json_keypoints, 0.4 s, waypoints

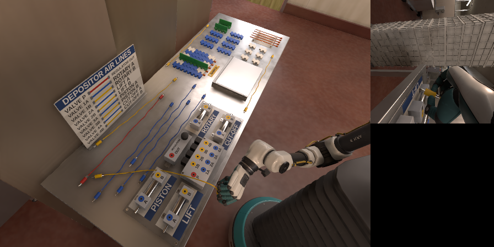R 501 -200 934, 74 -16 -65, 36 92 19, 2, tips 18 34 106, 18 57 108, 7 45 63, -10 41 57, -22 41 51. Base. Camera 721 -19 1688, -21 -55 -81, -96 26 7
{"arm": {"points": [412.2, -181.4, 1012.3, 497.2, -210.2, 932.0, 505.1, -190.0, 936.1], "thumb": [18.0, 34.0, 106.1], "index": [18.4, 56.8, 107.9], "middle": [6.7, 45.1, 62.6], "ring": [-10.1, 41.2, 56.6], "little": [-21.7, 41.1, 51.3]}, "base": [0.0, 0.0, 0.000]}

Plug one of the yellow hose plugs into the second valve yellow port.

{"arm": {"points": [415.6, -268.4, 1041.2, 509.7, -316.2, 983.3, 517.7, -297.9, 984.7], "thumb": [18.9, 41.8, 102.1], "index": [20.5, 48.5, 103.8], "middle": [6.7, 45.2, 62.4], "ring": [-10.0, 43.1, 55.6], "little": [-21.7, 42.0, 50.3]}, "base": [-0.6, 0.4, -0.001]}
